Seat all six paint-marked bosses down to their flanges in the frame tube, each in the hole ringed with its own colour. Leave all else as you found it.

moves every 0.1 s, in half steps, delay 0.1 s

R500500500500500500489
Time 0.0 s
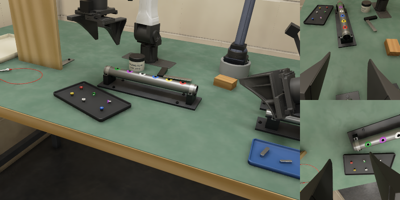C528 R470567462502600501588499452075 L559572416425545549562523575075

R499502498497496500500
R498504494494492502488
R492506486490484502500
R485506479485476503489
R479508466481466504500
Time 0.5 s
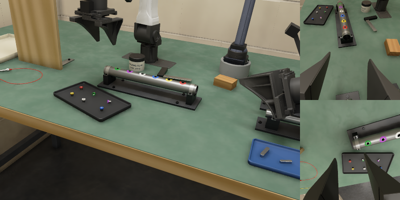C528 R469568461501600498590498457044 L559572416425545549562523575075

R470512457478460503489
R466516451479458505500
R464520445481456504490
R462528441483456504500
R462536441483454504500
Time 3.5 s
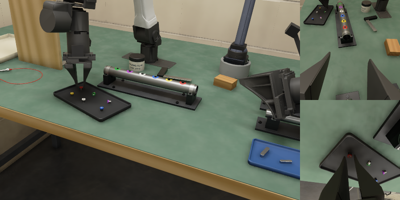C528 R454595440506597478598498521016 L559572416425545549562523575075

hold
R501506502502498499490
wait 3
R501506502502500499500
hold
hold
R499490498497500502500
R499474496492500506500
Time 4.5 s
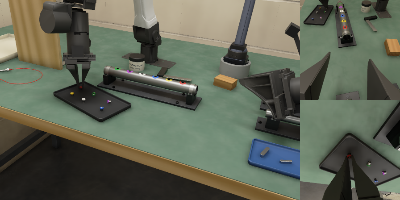C528 R454596440506597478598498521008 L559572416425545549562523575075

R511458495489498508500
R529450497487496506500
R564440494487488506500
R595436492486482505500
R621442489485474503500
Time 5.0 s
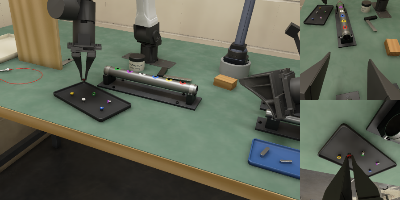C528 R457589439503596472597503523008 L559572416425545549562523575075

R635456487488468501500
R641470492493464497500
R645478494496462498500
R645484491498462497500
R643486485499460496500
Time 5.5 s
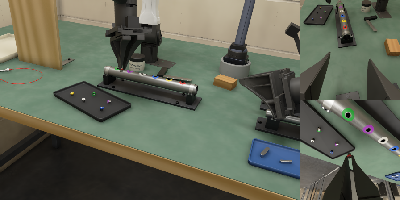C528 R486578435510593464589508546008 L559572416425545549562523575075

R641492485504460495500
R634494482505464497500
R618504484506470498500
R594510488507476500500
R566514493507484500500
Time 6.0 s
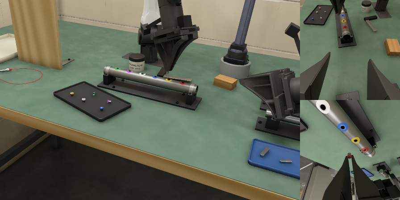C528 R515577432523593470573505569008 L559572416425545549562523575075

R540514494504490499500
R518514497506494501500
R506514498
R502510499503500500500
hold
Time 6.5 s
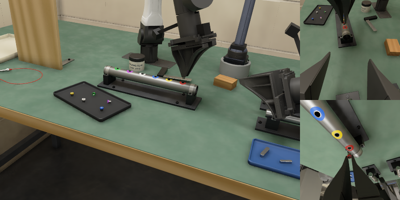C528 R524580431525594476566501575008 L559572416425545549562523575075

hold
R503508498503502500500
R505514497504504499500
R502516496506504501500
R498516501506502501500
R486518522512502506500
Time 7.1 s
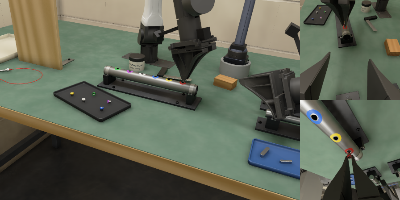C528 R524582431524595479568499573008 L559572416425545549562523575075

R475520544521502512500
R466522560529504517500
R462524568531506517500
R471522557526512513500
R480524541520520511500
